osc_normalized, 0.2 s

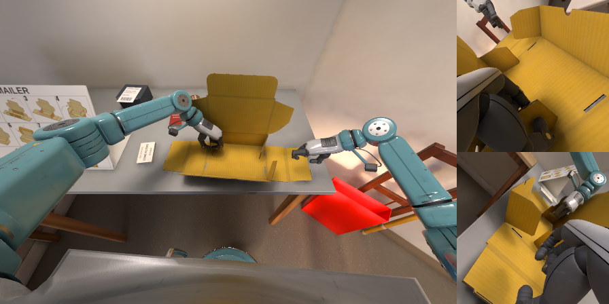R 475 -243 54, 9 18 -98, 6 98 18, 26, tips 16 18 107, 17 74 107, 6 43 74. L 528 93 25, -6 0 -100, 6 100 0, 0, tips 24 -34 106, 20 -48 106, 6 -45 62. Base. Head 4 55. Camera 144 5 554, 57 4 -82, 7 -100 0

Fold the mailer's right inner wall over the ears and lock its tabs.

[0.056, -0.091, -0.101, 0.054, 0.081, 0.013, 0.47, 0.000, 0.000, 0.000, 0.000, 0.000, 0.000, 0.000, 0.000, 0.000, 0.000, 0.000, 0.000, 0.000, 0.000, 0.000, 1.00, 0.000, 0.000, 0.000, 0.000, 0.000, 0.000, 0.000, 0.000, 0.000, 0.000, 0.000, 0.000, 0.000, 0.000]
